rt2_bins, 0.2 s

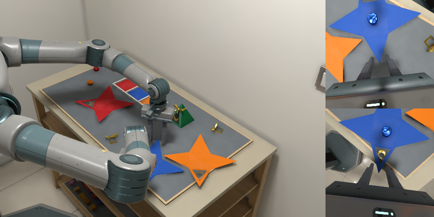R 473 -292 27, 3 4 -100, 77 -64 0, 46. L 637 -93 27, -3 -4 -100, -78 63 0, 46. Base. Camera 148 -1164 1115, 34 71 -61, 91 -42 2

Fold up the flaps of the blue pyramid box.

0 131 126 139 130 128 140 102 124 131 139 126 129 139 102 128 128 128
